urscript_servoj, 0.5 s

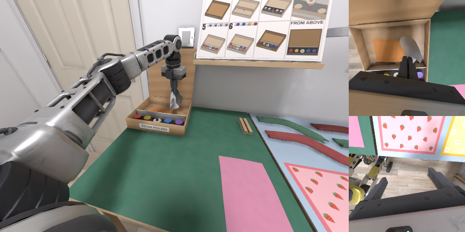R joints 119 78 -91 117 109 -111 5, 330 -341 167, 0 0 -100, 61 -79 0, 110. L joints 104 37 -87 44 85 -98 10, 600 378 160, 14 5 -99, 5 -100 -5, 2. Torso joints 273. Base. Head 34 32. Camera 114 50 368, 70 47 -53, 56 -83 0
servoj([2.0684, 1.3579, -1.5798, 2.0477, 1.9012, -1.9391, 0.0942]) # right
rq_move(1) # right
servoj([1.8106, 0.6399, -1.5127, 0.7669, 1.4883, -1.7138, 0.1678]) # left
rq_move(251) # left
set_torso([0.273])
set_base([0.000, 0.000, 0.0000])
set_head([0.5937, 0.5598])

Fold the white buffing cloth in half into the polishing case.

servoj([2.0691, 1.3574, -1.5792, 2.0468, 1.9020, -1.9403, 0.0943]) # right
rq_move(0) # right
servoj([1.8232, 0.6291, -1.5506, 0.7631, 1.5180, -1.7002, 0.4616]) # left
set_base([0.000, 0.000, 0.0002])
set_head([0.5926, 0.5596])
